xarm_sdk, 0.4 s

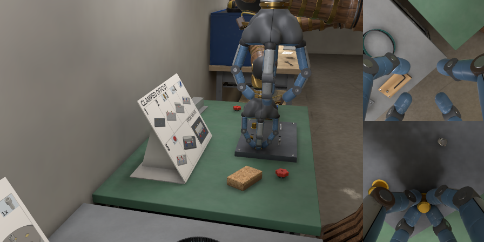R 489 190 861, 0 0 -100, -10 99 0, 17, tips 0 -18 180, 19 0 179, 0 19 180, -18 0 180. L 439 680 1183, 0 0 -100, 0 -100 0, 60, tips 0 40 179, 40 0 179, 0 -40 179, -39 0 179. Base. Camera 395 1501 1397, 27 -91 -33, -96 -28 -1
right.set_servo_cartesian([489.4, 189.9, 861.3, -179.9, 0.1, -174.0])
right.set_gripper_position(73)
right.move_thumb(0.0, -17.8, 179.9)
right.move_index(18.8, 0.2, 179.2)
right.move_middle(0.0, 18.6, 180.0)
right.move_ring(-17.9, -0.2, 179.5)
left.set_servo_cartesian([438.6, 679.5, 1183.3, -180.0, -0.1, 0.0])
left.set_gripper_position(261)
left.move_thumb(0.0, 40.0, 178.9)
left.move_index(39.7, 0.0, 178.6)
left.move_middle(-0.1, -39.5, 178.6)
left.move_ring(-39.3, 0.0, 178.7)
base.move(0.0, 0.0, 0.0)

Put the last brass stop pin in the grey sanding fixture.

right.set_servo_cartesian([489.3, 189.2, 871.7, -179.8, 0.1, -174.0])
right.set_gripper_position(137)
right.move_thumb(0.0, -28.3, 179.2)
right.move_index(28.6, 0.2, 178.4)
right.move_middle(0.0, 27.6, 179.3)
right.move_ring(-27.0, -0.2, 178.6)
left.set_servo_cartesian([438.7, 679.6, 1183.4, -180.0, -0.1, 0.0])
left.set_gripper_position(259)
left.move_thumb(0.0, 39.9, 178.9)
left.move_index(40.1, 0.0, 178.8)
left.move_middle(0.0, -39.9, 178.7)
left.move_ring(-40.2, 0.0, 178.7)
base.move(0.0, 0.1, 0.0)
